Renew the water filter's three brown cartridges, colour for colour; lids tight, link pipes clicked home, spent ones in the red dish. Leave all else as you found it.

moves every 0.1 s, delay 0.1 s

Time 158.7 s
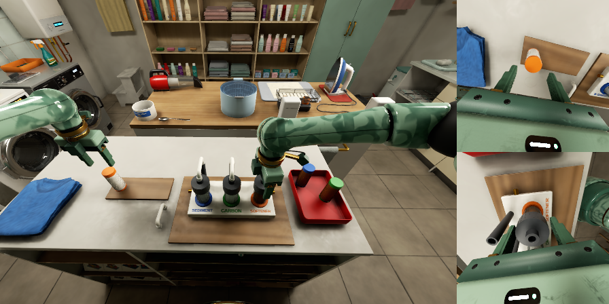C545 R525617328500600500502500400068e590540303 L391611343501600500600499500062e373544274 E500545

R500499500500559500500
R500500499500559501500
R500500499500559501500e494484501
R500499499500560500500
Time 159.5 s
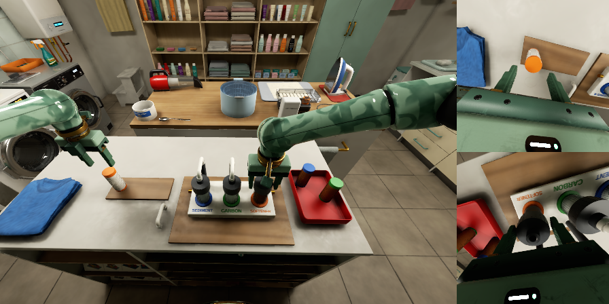C545 R525617328500600500401500513068e584528304 L391611343501600500600499500062e373545274 E500545

R500499500501559501500e495492500
R500499499500559500500
R500499499500557500500
R500499500500549500500
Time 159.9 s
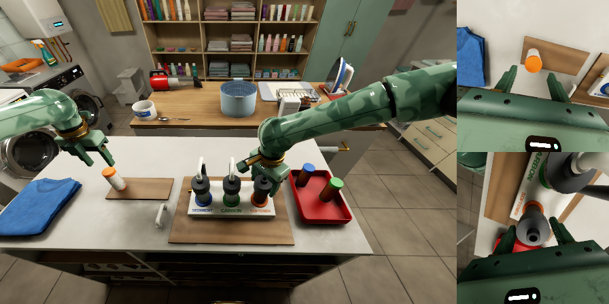C545 R525617328500600500445500584068e582523304 L391610343501600500600499500062e373544274 E500545

R500499500500536500500
R501499500500520500500
R501500499500506500460
R500500499500500500460
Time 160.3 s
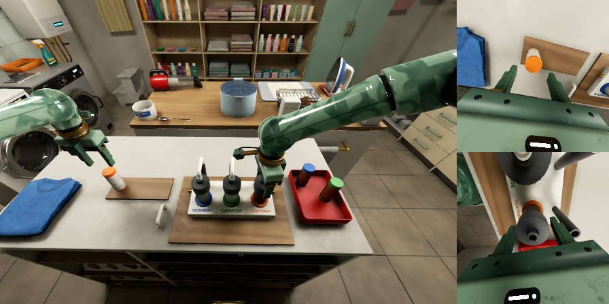C545 R525617328500600500487500599064e578519304 L391611343501600500600499500062e373544274 E500545

R500500499500499500490
R500500499500499500490
R500500499500494500490
R500500499500480500500
R500500499500464500500
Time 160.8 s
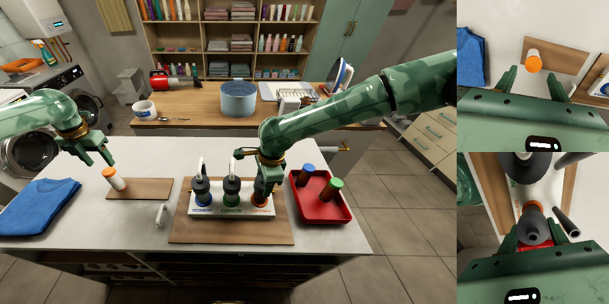C545 R525617328500600500483500599057e579519304 L391611343501600500600499500062e373544274 E500545

R500500499500452500500
R500500499500446500500
R500500499500442500500
R500500498500441500500
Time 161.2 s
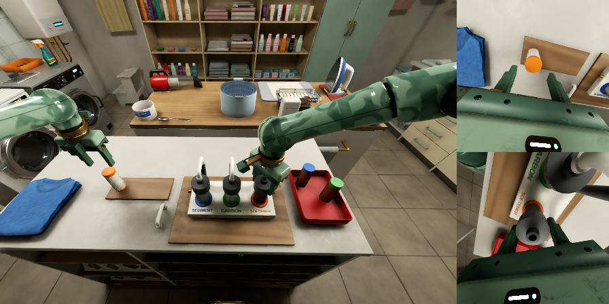C545 R525617328500600500428499570057e583524304 L391611343501600500600499500062e373544274 E500545

R500500498500442500500
R500500498500443500500
R501500498500442499500
R501500498500442499500
